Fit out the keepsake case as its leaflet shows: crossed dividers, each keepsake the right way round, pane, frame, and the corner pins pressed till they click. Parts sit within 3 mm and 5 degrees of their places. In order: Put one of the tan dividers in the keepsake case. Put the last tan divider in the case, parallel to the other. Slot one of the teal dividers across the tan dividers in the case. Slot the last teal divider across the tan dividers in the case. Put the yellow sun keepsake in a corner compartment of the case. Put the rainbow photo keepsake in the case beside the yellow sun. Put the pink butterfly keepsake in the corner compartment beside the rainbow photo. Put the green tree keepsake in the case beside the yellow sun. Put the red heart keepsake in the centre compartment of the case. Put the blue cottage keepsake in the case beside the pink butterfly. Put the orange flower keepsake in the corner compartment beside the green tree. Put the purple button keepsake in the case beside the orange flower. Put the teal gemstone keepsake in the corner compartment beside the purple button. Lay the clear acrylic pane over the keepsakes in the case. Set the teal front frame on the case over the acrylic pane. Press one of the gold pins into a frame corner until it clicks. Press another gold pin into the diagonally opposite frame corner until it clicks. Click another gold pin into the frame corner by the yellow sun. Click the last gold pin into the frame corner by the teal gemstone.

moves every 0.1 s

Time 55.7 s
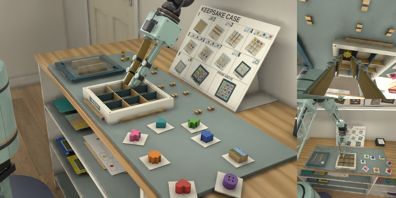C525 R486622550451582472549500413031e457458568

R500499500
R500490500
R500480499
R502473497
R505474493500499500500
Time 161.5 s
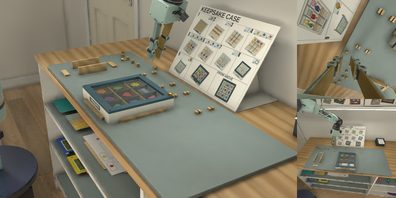C525 R506617609475594522433500426030e430471605

hold
hold
hold
R500508500500497500493
R499515500500493500500
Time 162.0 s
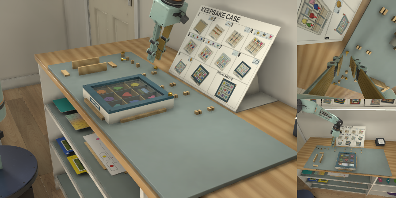C525 R507620609475594523435501424027e431473605

R500518500500493500500
R500514499
R500512500499499500500
R500511500
R500506500
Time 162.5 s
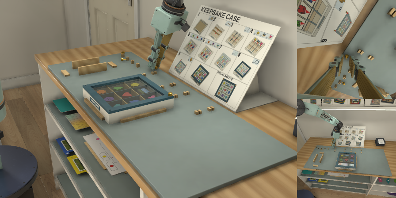C525 R506627609473594521439500421023e435478605

R500502500500500500477
hold
hold
hold
R500498499
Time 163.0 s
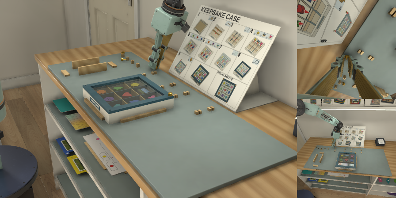C525 R506627609473594521439500421013e435478606

R499492499500500499500
R498486499500502499500
R495482496501510498500
R492483493502519497500
R488485490503526496500
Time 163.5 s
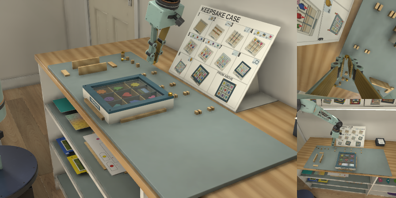C525 R504620607481595526425503434013e429470603

R486488489503530496500
R485491488503531497500
R485493488503531498500
R484495488503531500500
R484496488503532501500
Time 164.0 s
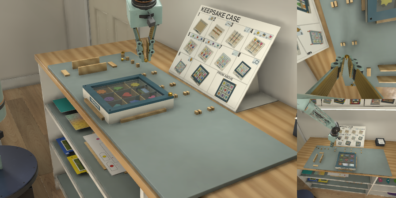C525 R496616601503593536401509486013e414455594

R484498488502531501500
R484499489502531501500
R484500489501531502500
R484501489501531502500
R484503489501531503500
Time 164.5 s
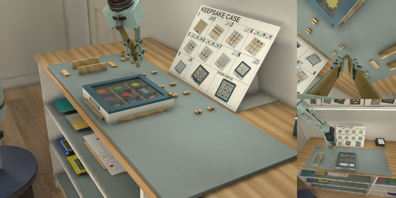C525 R488616596520592534408506538013e402446591

R483503489500531503500
R483505489500530503500
R484507490500530503500
R486509490499526503500
R488511492499521504500
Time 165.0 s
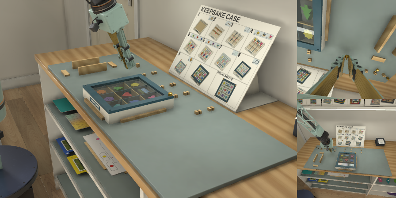C525 R480619590531593521441502581013e396440592

R491513494499513504500
R494516496500506503500
R497515498
R499513499
R499508500499500500500
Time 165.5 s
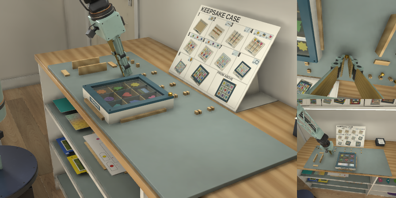C525 R477627588530594517451500587013e399443591

hold
hold
R501500500
hold
hold
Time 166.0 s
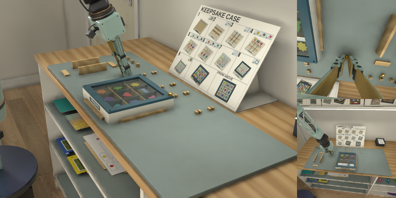C525 R477627588530594516451500587013e400443592

R500500500500500500510
R500500500500500500508
hold
hold
R500500500501500500500
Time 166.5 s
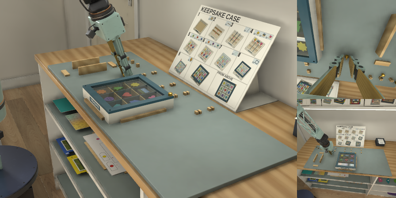C525 R477627588530594516451500587021e400443592

R499500500502500497500
R498499500503500494500
R498499500504500493500
R498499499505500492500
R498500498506500491500
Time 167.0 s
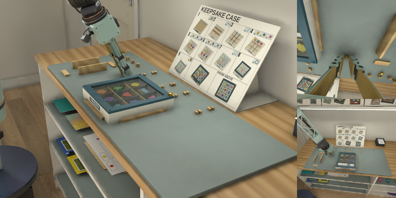C525 R476627588540589522452500588021e398443588

R497499498507500489500
R498499498507500488500
R497500498508500486500
R496501498510499483500
R495502497512499479500
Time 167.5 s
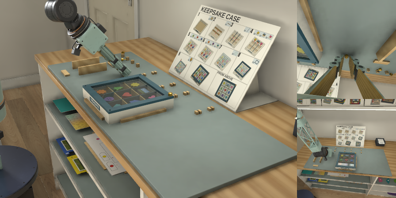C525 R475627587560573533452501587021e399449575

R496503497512500479500
R497504497511500482500
R497503499509499486500
R497502500507499490500
hold
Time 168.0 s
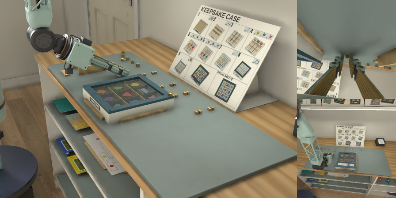C525 R473628585576551541452501588021e405466554

hold
R500501501
hold
hold
R499501500
R499501500500500500490
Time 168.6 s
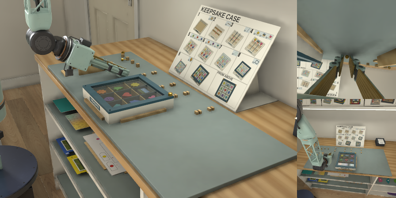C525 R473628586576550542452500588021e406468552

R499501500500500500490
R499501500500500500490
hold
R500501500500500500486
hold
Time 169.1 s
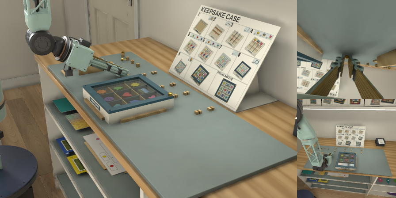C525 R473628585576549542452500588014e406468552

hold
hold
R500499500
R499493499499500500500
R498485498497499499500
R495479494489495496500
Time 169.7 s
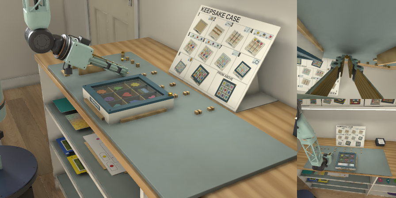C525 R472625585576550541451502587013e404465553

R493477490480490494500
R490478486473485492500
R488481484468482492500
R487485481467481492500
R487487481466481493500
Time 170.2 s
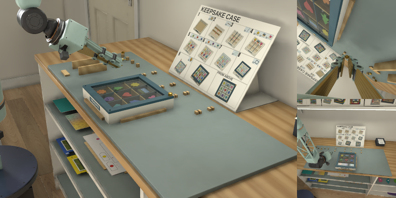C525 R467615578574557536435548559013e390450558

R487490479467481494500
R486491480467480495500
R485492479467479496500
R485492479467478496500
R485493478467478497500
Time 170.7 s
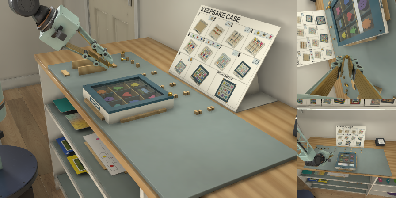C525 R460610567569567526432573494013e378439564

R485495478467477499500
R485496478468477500500
R485497477468476501500
R485497477469475501500
R485498478470475503500
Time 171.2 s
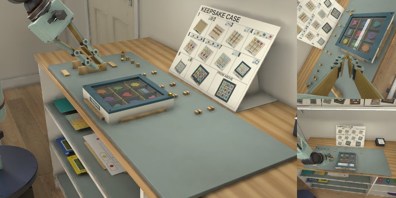C525 R451607555563577514452552429013e368431568

R484500477470474504500
R485502477471474505500
R486503478474475505500
R488504481477478506500
R489507483485486505500
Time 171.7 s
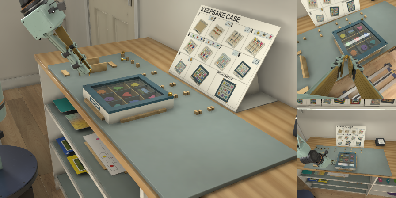C525 R444608543554584502492508401013e364428571

R492511487492494504500
R495513491497498503500
R498511497
R500507499
R500503501
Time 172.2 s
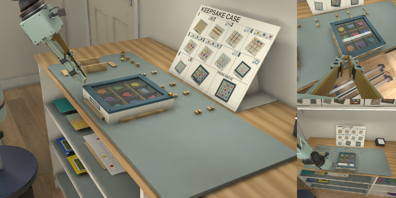C525 R441614539550587500499501400013e366431568

hold
hold
hold
R500502499
R500503499
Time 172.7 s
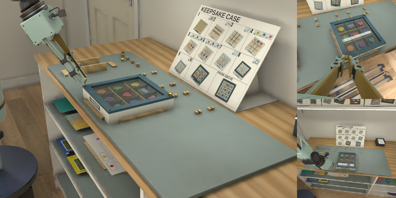C525 R441614539550587500498500400013e367431568

R500504500
R500503500
R500504500
R500504500
hold
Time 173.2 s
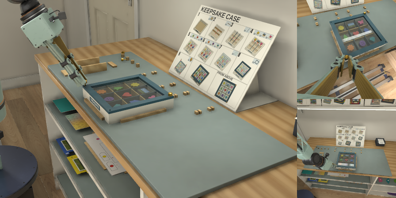C525 R441616539550587500498501400013e368432567

hold
hold
R500503500
R500506500
R500508500
R500508500
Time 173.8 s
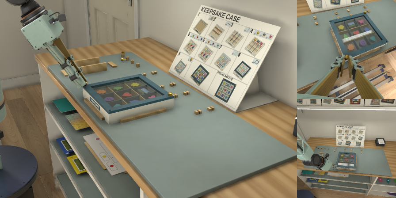C525 R441618539551586500498501400013e369433566

R500508500
R500509500
hold
hold
R500501500
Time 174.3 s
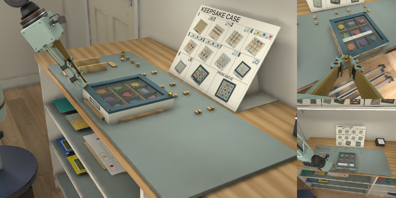C525 R441619539551586500498501400013e370434564

R500499500500500501510
R500499500499500500509
hold
R500499500500500500500
R500498500500500500503
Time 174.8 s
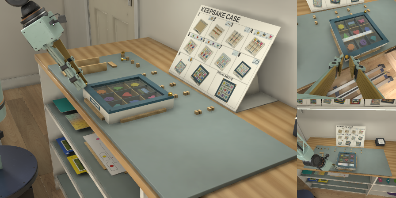C525 R441619539550586499498500400022e370434565

R500490500
R500482500
R500481502
R502487506501499500504
R505491518502496501500
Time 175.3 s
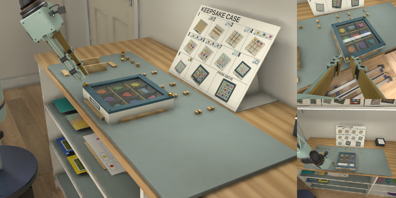C525 R442611541550586500499501400030e365429570

R507492530503492501500
R510493542504489502500
R511495549505486503500
R513497554505485505500
R513499555505484505500
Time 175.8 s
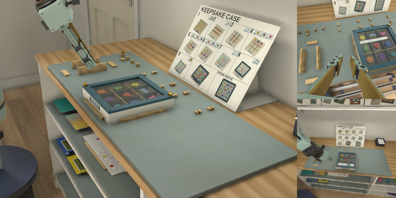C525 R447608562545588514518506402030e367427580

R513499554504484505500
R512500553502484506500
R513500554501483506500
R514501554500483506500
R513501553499483506500
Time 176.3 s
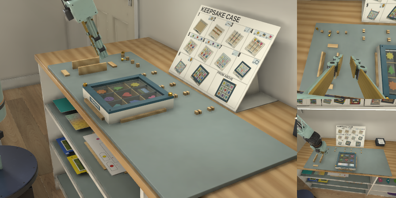C525 R454608593527593525547510412030e375427593

R513501553498483506500
R514502553496483506500
R513502553495484506500
R513503554494484505500
R512503553493484504500
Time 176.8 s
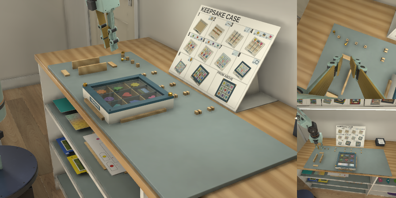C525 R461609621509598520570508429030e385430612

R512505553493484503500
R511506552492485502500
R512508551491486501500
R511509551491486501500
R510512545493488500500
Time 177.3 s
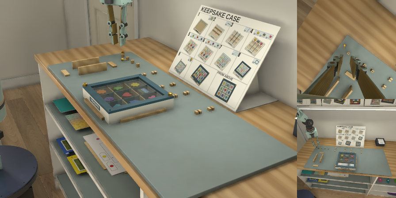C525 R467613648501600503586501449030e394435634

R508513537495491500500
R505514525498494500500
R503513516500497500500
R502508507
hold
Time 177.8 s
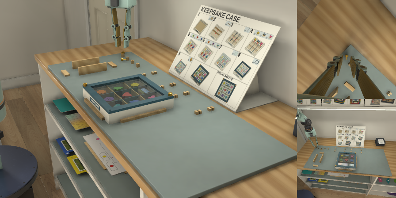C525 R469619658500600499590500456030e399440645

hold
R500499499501500500500
hold
hold
R500508501500502500493
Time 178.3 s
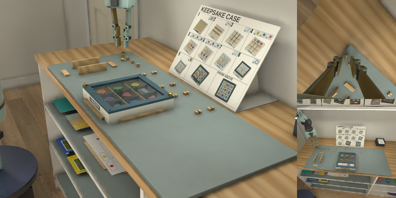C525 R469619658500600500590500456030e399440644

R500515501500503500500
R501518501500503500500
R500514500
R500512500
R500510500
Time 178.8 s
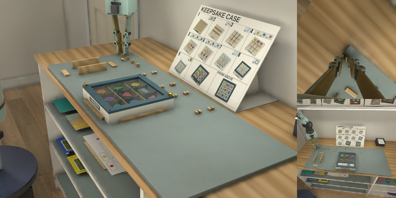C525 R469627658500600500588500453023e404444646

R499506500
hold
hold
R500500500500500500477
hold
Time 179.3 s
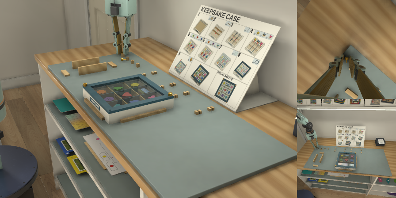C525 R469628658500600500588500453023e405445646

hold
hold
hold
hold
R500499500
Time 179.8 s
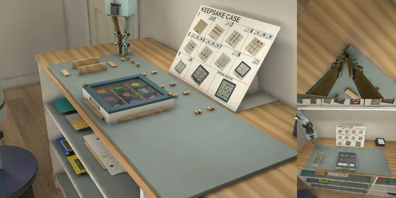C525 R469628658500600500588500453013e405445646

R500493499
R500487497501499499500
R501483490501495498500
R502482482500491498500
R503484472500486499500
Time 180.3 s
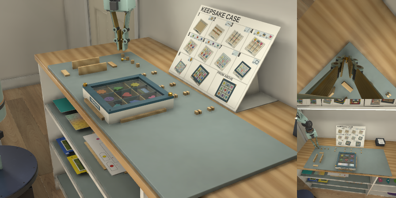C525 R470621653503600501592498461013e401441642

R504487464499483500500
R505491459499481500500
R505494458498481500500
R506496457498481500500
R505498456498481500500
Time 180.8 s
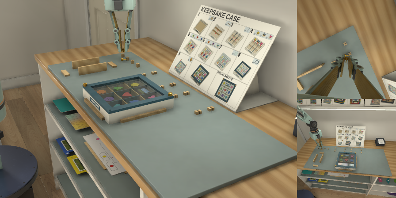C525 R472617631502600502600498495013e399438629

R505500454498481500500
R505501454498481500500
R506503454498482500500
R506504454497482500500
R506507454497481500500
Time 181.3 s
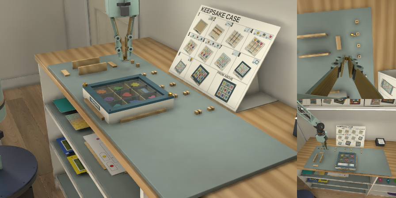C525 R475618607502600501595498530013e401440615

R505508455498482500500
R505511459498485500500
R504513466499489500500
R503514478498495500500
R502513487498499501500
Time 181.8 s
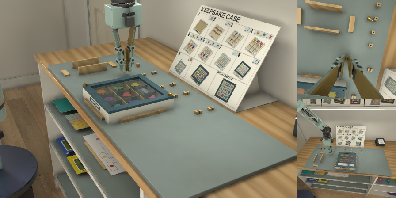C525 R477624589500600501587499549013e406446604

R501513495
R500512499
R500507501
hold
R500500500
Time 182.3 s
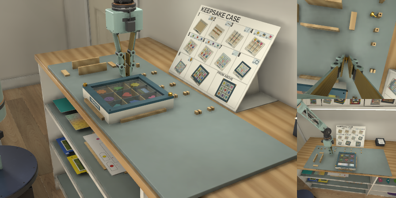C525 R477628589500600500587500549013e409448603

hold
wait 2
R500500500500500500510
R500500500500500500508
hold
hold
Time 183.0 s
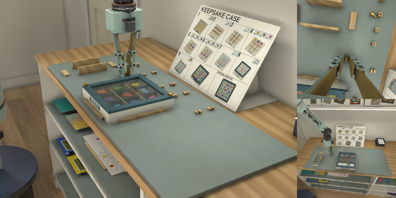C525 R477628589500600500587500549022e409448603

hold
R500500500496500498500
R500499499492500495500
R499497500489500494500
R499497499488500494500
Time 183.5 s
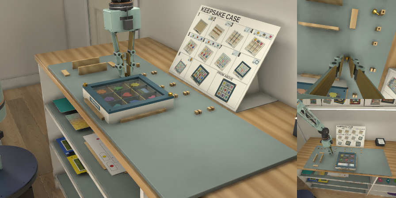C525 R477628588505599491588500548021e407446607

R501498501488500494500
R501498501489500494500
R500499501489500495500
R499498501489500495500
R500498502490500495500
